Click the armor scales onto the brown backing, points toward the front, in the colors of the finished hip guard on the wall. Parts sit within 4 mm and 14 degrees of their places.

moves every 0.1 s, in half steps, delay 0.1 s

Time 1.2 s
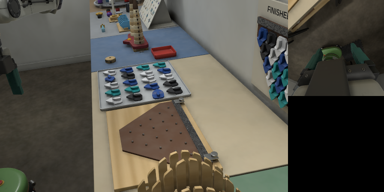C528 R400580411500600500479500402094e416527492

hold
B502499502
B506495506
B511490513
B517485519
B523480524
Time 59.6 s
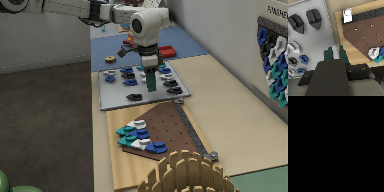C528 R491614485500600499512499401023e429551547

R492502622e459498526
R492502622502502500500e467498519
R492502624e475498513
R492504624500502500500e482500509
R492504624500502500500e490502504
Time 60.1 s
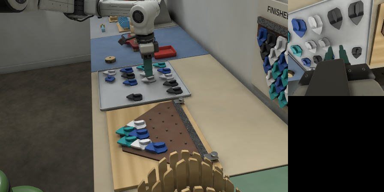C528 R489615519500600500510500400023e409547558

R492506624500502500500e502502498
R492506622500504500500e510504494
R493510616e522508491
R493510604e535508488
R494508578502502498500
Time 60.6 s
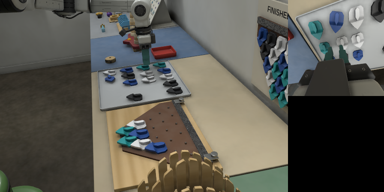C528 R487617550500600499507499400023e398545562

R496504550
R497502522
R498500506500500500500
hold
hold
R498516498
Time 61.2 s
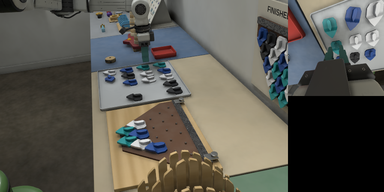C528 R487618557500600500506500400023e397545562

R498534498500498500500
R496536498
R496526500500498498477
R498516500
R498510500500500500500
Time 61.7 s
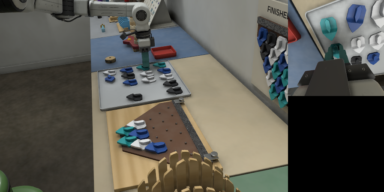C528 R487625557500600500508500400023e397549560

hold
R498500500
hold
hold
hold
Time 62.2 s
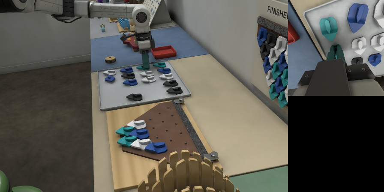C528 R487626557500600500507500400009e398549560

hold
hold
hold
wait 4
R498482500
R498462494
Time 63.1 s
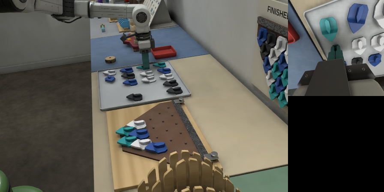C528 R487625557500600500507500400006e398549561

R500450464e563488489
R501450428e567488487
R503460398500498500500e577500480
R503474380e585512472
R504484372498498500500e594522464
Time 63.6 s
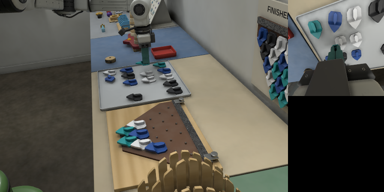C528 R488614537500600501508501400006e402544561

R504488372498498500500e600524459
R504492372498498500500e602526453
R502494370500498500500e604524449
R502494370500496500500e607526441
R504496370e607528433
